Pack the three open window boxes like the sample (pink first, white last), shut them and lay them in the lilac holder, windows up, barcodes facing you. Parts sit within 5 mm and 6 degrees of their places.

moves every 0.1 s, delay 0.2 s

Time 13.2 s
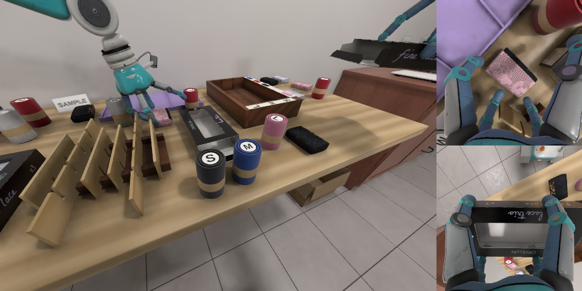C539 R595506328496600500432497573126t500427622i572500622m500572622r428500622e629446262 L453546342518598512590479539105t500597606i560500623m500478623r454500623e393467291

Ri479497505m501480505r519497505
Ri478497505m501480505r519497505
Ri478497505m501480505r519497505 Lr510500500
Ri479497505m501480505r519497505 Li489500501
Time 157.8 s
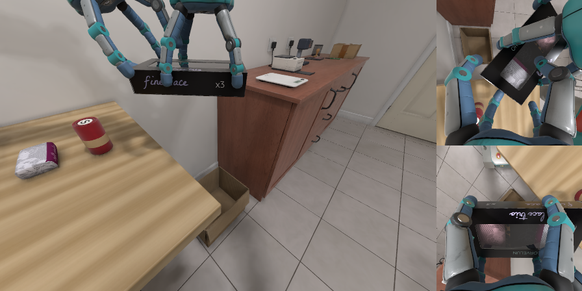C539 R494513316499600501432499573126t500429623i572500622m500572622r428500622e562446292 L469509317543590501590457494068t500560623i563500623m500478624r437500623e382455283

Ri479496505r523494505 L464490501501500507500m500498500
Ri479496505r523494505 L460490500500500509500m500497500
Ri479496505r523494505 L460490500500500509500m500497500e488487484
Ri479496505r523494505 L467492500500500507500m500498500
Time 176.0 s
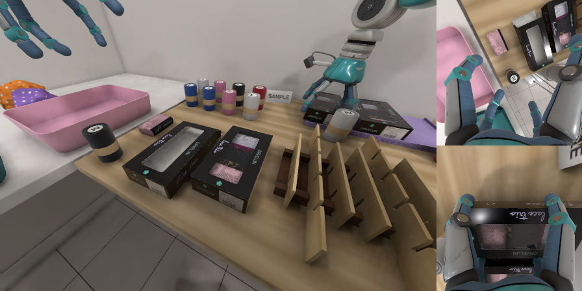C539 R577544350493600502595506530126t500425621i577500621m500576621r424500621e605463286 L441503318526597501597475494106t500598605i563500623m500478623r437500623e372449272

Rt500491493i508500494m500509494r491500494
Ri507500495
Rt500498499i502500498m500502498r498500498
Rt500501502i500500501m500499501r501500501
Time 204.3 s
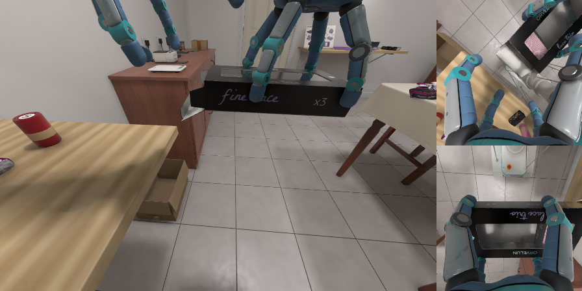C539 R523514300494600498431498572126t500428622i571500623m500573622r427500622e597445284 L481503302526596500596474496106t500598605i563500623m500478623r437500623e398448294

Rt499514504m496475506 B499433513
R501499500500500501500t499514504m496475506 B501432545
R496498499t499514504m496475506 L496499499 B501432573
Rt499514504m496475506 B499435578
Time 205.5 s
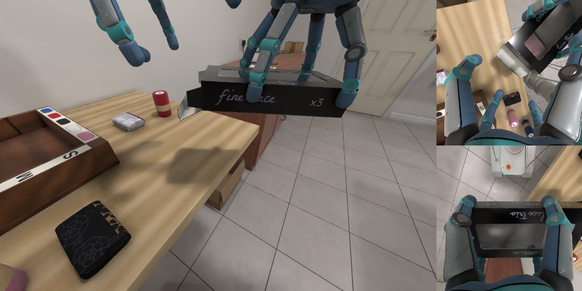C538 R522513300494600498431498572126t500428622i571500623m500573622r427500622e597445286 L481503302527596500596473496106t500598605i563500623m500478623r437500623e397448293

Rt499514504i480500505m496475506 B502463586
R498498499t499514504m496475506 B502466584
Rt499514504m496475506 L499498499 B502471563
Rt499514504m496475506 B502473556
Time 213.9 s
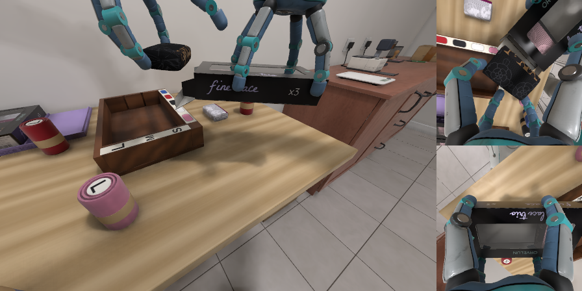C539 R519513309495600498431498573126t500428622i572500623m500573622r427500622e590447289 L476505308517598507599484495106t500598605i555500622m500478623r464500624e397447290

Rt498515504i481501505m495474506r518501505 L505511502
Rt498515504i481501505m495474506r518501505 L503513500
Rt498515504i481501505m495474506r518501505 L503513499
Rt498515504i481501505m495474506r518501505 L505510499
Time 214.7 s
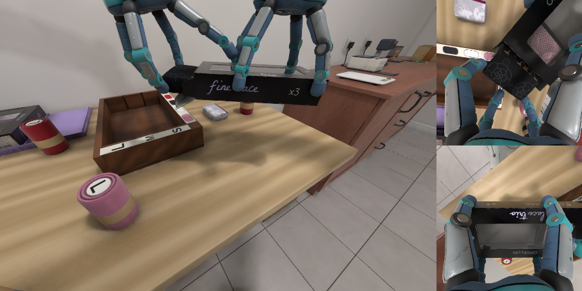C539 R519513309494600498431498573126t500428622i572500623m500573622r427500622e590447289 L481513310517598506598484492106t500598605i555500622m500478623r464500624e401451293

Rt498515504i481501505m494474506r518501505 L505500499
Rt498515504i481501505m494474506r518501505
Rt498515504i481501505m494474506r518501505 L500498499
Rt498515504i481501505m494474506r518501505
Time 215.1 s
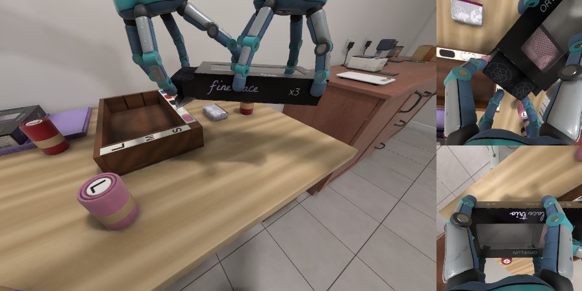C539 R519513309494600498431498573126t500428622i572500623m500573622r427500622e590447289 L483514309517598506598484492106t500598605i555500622m500478623r464500624e403452294

Rt498515504i481501505m494474506r518501505
Rt498515504i481501505m494474506r518501505
Rt498515504i481501505m494474506r518501505 Li507500500r487500501
Rt498515504i481501505m494474506r518501505 Li509500499
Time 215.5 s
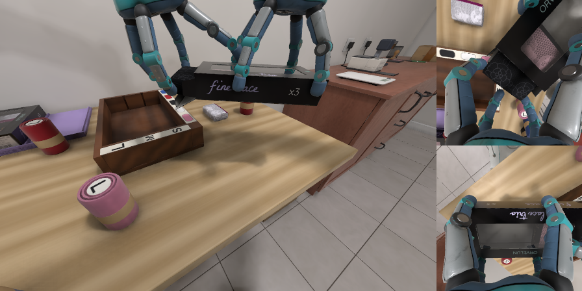C539 R519513309494600498431498573126t500428622i572500623m500573622r427500622e590447289 L483514309517598506598484492106t500598605i555500622m500478623r464500624e403452294

Rt498515504i481501505m494474506r518501505 Li511500498r487500500
Rt498515504i481501505m494474506r518501505 Li507500499r487500499
Rt498515504i481501505m494474506r518501505 Li502500501r487500499
Rt498515504i481501505m494474506r518501505 Lr488500499
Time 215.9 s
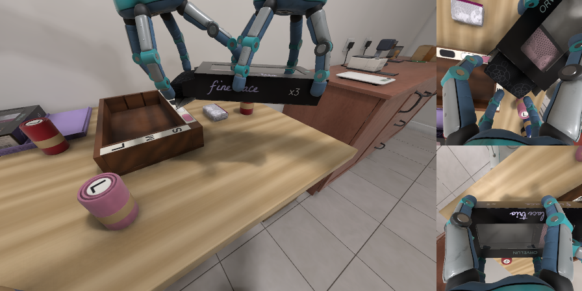C539 R519513309495600498431498573126t500428622i572500623m500573622r427500622e590447289 L483514309517598506598484492106t500598605i562500622m500478623r453500625e403452294

Rt498515504i481501505m494474506r518501505 Li498500501r491500499
Rt498515504i481501505m494474506r518501505 Li498500501
Rt498515504i481501505m494474506r518501505
Rt498515504i481501505m494474506r518501505
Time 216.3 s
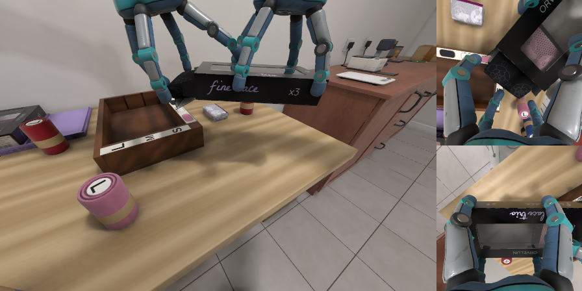C539 R519513309495600498431498573126t500428622i572500623m500573622r427500622e590447289 L483514309517598506598484492106t500598605i564500623m500478623r439500624e403452294

Rt498515504i481501505m494474506r518501505
Rt498515504i481501505m494474506r518501505
Rt498515504i481501505m494474506r518501505
Rt498515504i481501505m494474506r518501505 L500500502498500500500
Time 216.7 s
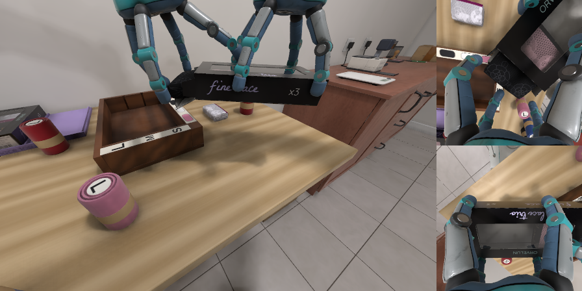C539 R519513309495600498431498573126t500428622i572500623m500573622r427500622e590447289 L483514309517598506598484492106t500598605i563500623m500478623r437500624e403452294

Rt498515504i481501505m494474506r518501505 L499503507494498499500
Rt498515504i481501505m494474506r518501505 L501503508493498497500
Rt498515504i481501505m494474506r518501505 L504501504496499496500
Rt498515504i481501505m494474506r518501505 L506498499499500496500
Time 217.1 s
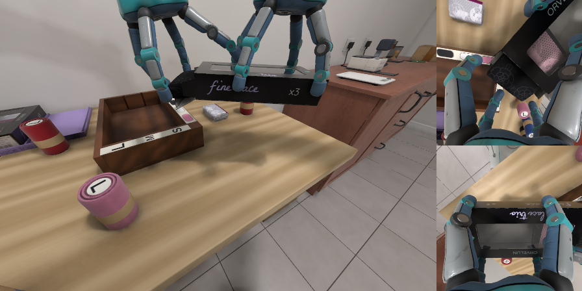C539 R519513309495600498431498573126t500428622i572500623m500573622r427500622e590447289 L483515312518598501598482495106t500598605i563500623m500478623r437500624e403453295

Rt498515504i481501505m494474506r519501505 L507496498500500496500
Rt498515504i481501505m494474506r519501505 L509494499500500495500
Rt498515504i481501505m494474506r518501505 L510494499500500495500
Rt498515504i481501505m494474506r518501505 L511495498500500496500
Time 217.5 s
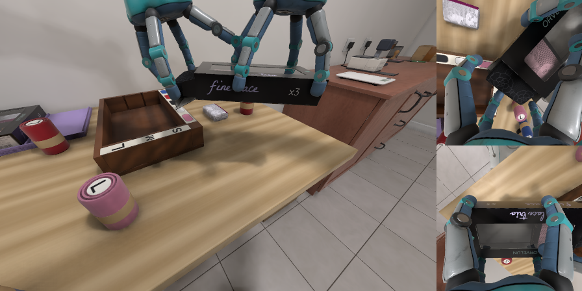C539 R519513309495600498431498573126t500428622i572500623m500573622r427500622e590447289 L486515312524597499597476495106t500598605i563500623m500478623r437500624e403455295

Rt498515504i481501505m494474506r518501505 L512496498500500497500
Rt498515504i481501505m494474506r518501505 L512497499500500498500
Rt498515504i481501505m494474506r518501505 L512498499500500498500
Rt498515504i481501505m494474506r519501505 L511499498500500498500e507498502
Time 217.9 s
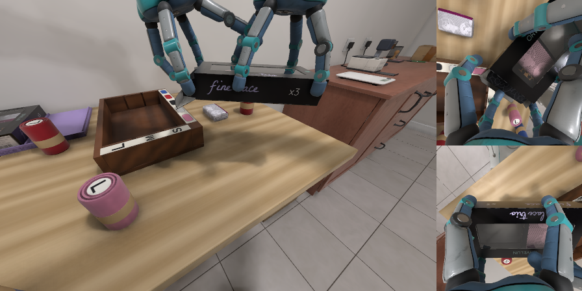C539 R519513309495600498431498573126t500428622i572500623m500573622r427500622e590447289 L491513312529596498595471495106t500598605i563500623m500478623r437500624e405456295

Rt498515504i481501505m494474506r519501505 L508499498
Rt498515504i481501505m494474506r518501505 L505498499
Rt498515504i481501505m494474506r518501505 L502499499
Rt498515504i481501505m494474506r518501505
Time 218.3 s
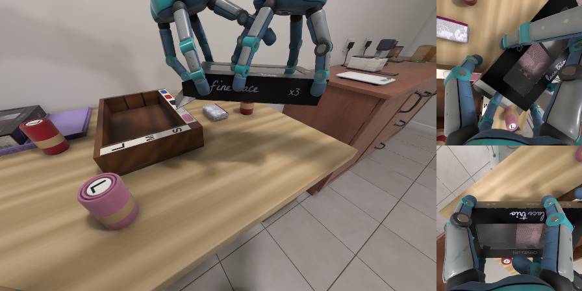C539 R519513309494600498431498573126t500428622i572500623m500573622r427500622e590447289 L495513311531595498595469495106t500598605i563500623m500478623r437500624e408456296

Rt498515504i481501505m494474506r518501505
Rt498515504i482501505m494474506r518501505
Rt498515504i482501505m494474506r519501505 L494497499
Rt498515504i481501505m494474506r518501505 L485495498501499500500
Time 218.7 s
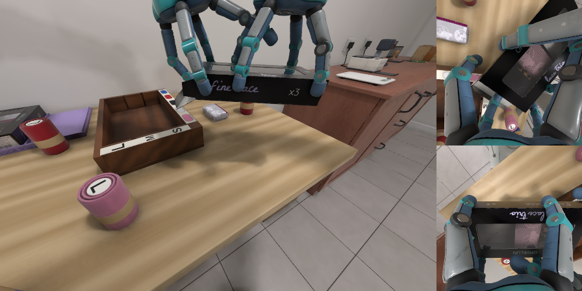C539 R519514309494600498431498573126t500428622i572500623m500573622r427500622e590447289 L495513311531595498595469495106t500598605i563500623m500478623r437500624e408456297

Rt498515504i481501505m494474506r518501505 L476490498
Rt498515504i481501505m494474506r518501505 L471484498500500501500
Rt498515504i481501505m494474506r518501505 L469479505500499503500
Rt498515504i481501505m494474506r518501505 L469476515500497504500
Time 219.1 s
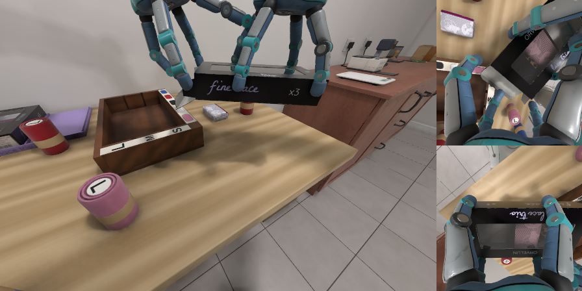C539 R519514309494600498431498573126t500428622i572500623m500573622r427500622e590447289 L488510311531595499595469496106t500598605i563500623m500478623r437500624e403455295

Rt498515504i481501505m494474506r518501505 L474480528500494504500
Rt498515504i481501505m494474506r518501505 L482487540500492503500
Rt498515504i481501505m494474506r518501505 L488493547500490502500
Rt498515504i481501505m494474506r518501505 L491496549500489501500
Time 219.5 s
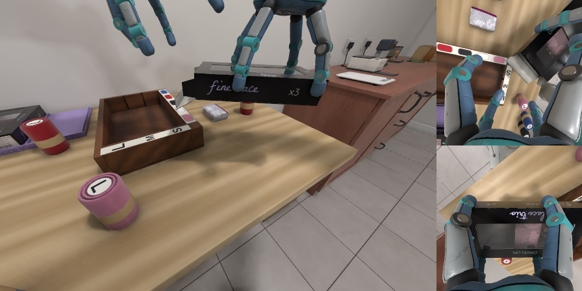C539 R519513309495600498431498573126t500428622i572500623m500573622r427500622e590447290 L476502321526596501596474502106t500598605i563500623m500478623r437500624e395450291

Rt498515504i481501505m494474506r518501505 L497501547500488501500
Rt498515504i481501505m494474506r518501505 L506511543500486502500
Rt498515504i481501505m494474506r518501505 L518521534500485502500
Rt498515504i481501505m494474506r518501505 L527530521500486501500
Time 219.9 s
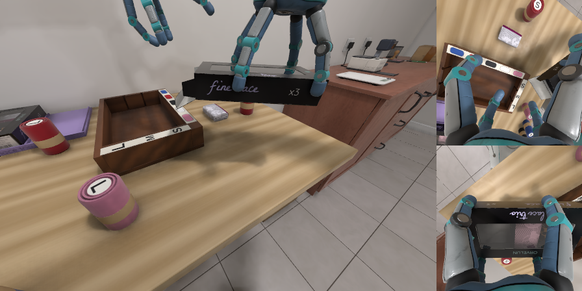C539 R519513309495600498431498573126t500428622i572500623m500573622r427500622e590447289 L473502342524597505595476519106t500598605i563500623m500478623r437500624e402451294

Rt498515504i481501505m494474506r518501505 L532535511500488501500
Rt498515504i481501505m494474506r518501505 L534536504500489501500
Rt498515504i481501505m494474506r518501505 L532537501501490501500
Rt498515504i481501505m494474506r518501505 L525539501501493501500
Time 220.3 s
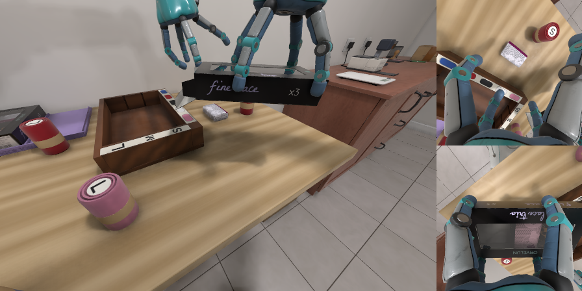C539 R519514309495600498431498573126t500428622i572500623m500573622r427500622e590447289 L485516351520598508590478538106t500598605i563500623m500478623r437500624e417458299

Rt498515504i481501505m494474506r518501505 L515536500500495501500
Rt498515504i481501505m494474506r518501505 L507527499
Rt498515504i481501505m494474506r518501505 L502516499
Rt498515504i481501505m494474506r518501505 L500506499
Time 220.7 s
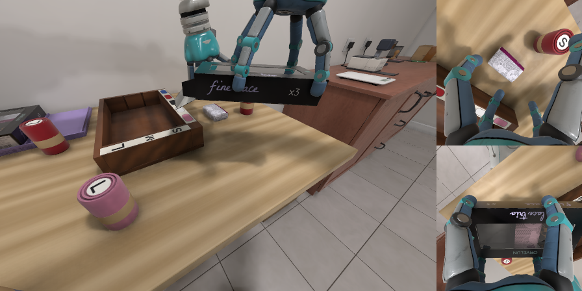C539 R519514309495600498431498573126t500428622i572500623m500573622r427500622e590447289 L494533351518598510586480547106t500598605i563500623m500478623r437500624e429467300

Rt498515504i481501505m494474506r518501505
Rt498515504i481501505m494474506r518501505
Rt498515504i481501505m494474506r518501505
Rt498515504i481501505m494474506r518501505
Rt498515504i481501505m494474506r518501505 L500499500
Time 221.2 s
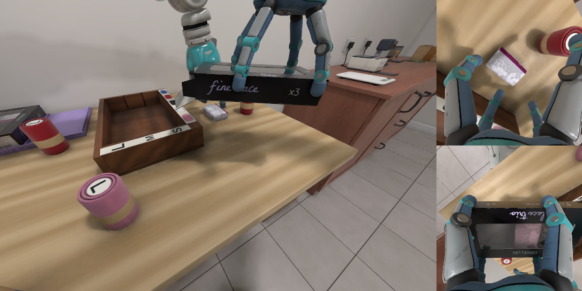C539 R519514309494600498431498573126t500428622i572500623m500573622r427500622e590447289 L494536351518598510586479546106t500598605i563500623m500478623r437500624e430469300

Rt498515504i481501505m494474506r518501505 L497503503500499499500
Rt498515504i481501505m494474506r518501505 L495509506500498499500
Rt498515504i481501505m494474506r518501505 L495514505
Rt498515504i481501505m494474506r518501505 L498517501
Rt498515504i481501505m494474506r518501505 L500517499
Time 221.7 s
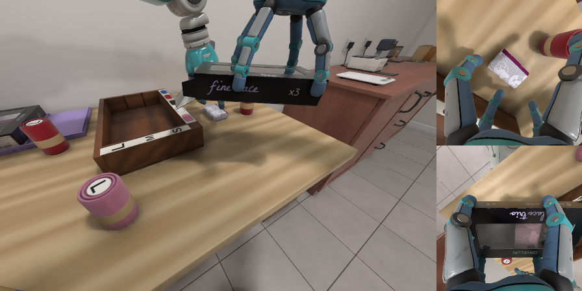C539 R519514309494600498431498573126t500428622i572500623m500573622r427500622e590447289 L493538353519598510585479548106t500598605i563500623m500478623r437500624e430471300

Rt498515504i481501505m494474506r518501505 L500514499
Rt498515504i481501505m494474506r518501505 L500512499
Rt498515504i481501505m494474506r518501505 L500510499
Rt498515504i481501505m494474506r518501505
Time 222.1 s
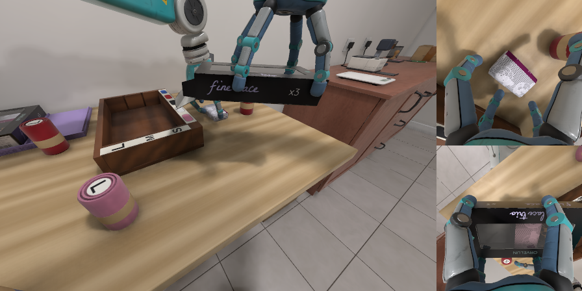C539 R519514309494600498431498573126t500428622i572500623m500573622r427500622e590447289 L492546353519598510585479548106t500598605i563500623m500478623r437500624e431475300

Rt498515504i481501505m494474506r518501505 L500500499
Rt498515504i481501505m494474506r518501505
Rt498515504i481501505m494474506r518501505
Rt498515504i481501505m494474506r518501505 Li493500500r505500500
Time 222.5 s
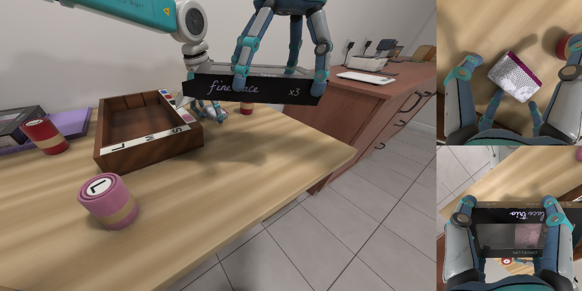C539 R519514309494600498431498573126t500428622i572500623m500573622r427500622e590447289 L493549353519598510585479548106t500598605i563500623m500478623r437500624e432477299

Rt498515504i481501505m494474506r518501505 Li487500502r514500502
Rt498515504i481501505m494474506r518501505 Li487500502
Rt498515504i481501505m494474506r518501505 Li487500501r513500501
Rt498515504i481501505m494474506r518501505 Li488500500r511500500
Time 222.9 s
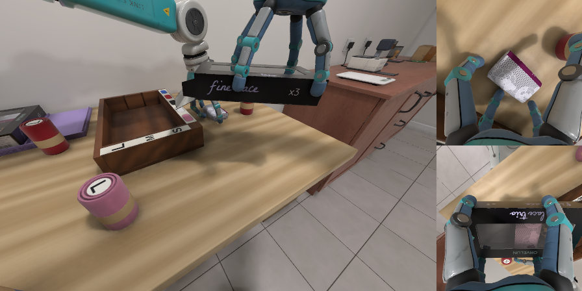C539 R519514309494600498431498573126t500428622i572500623m500573622r427500622e590447289 L493549353519598510585479548106t500598605i557500624m500478623r442500624e432477299

Rt498515504i481501505m494474506r518501505 Lr509500499
Rt498515504i481501505m494474506r518501505 Li492500499r508500499
Rt498515504i481501505m494474506r518501505 Li489500499r511500499
Rt498515504i481501505m494474506r518501505 Lr513500499
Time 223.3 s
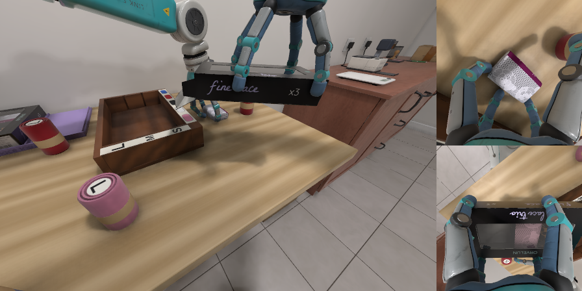C539 R519514309494600498431498573126t500428622i572500623m500573622r427500622e590447289 L493549353519598510585479548106t500598605i546500625m500478623r453500625e432477299

Rt498515504i481501505m494474506r518501505 Li489500499
Rt498515504i481501505m494474506r518501505
Rt498515504i481501505m494474506r518501505
Rt498515504i481501505m494474506r518501505
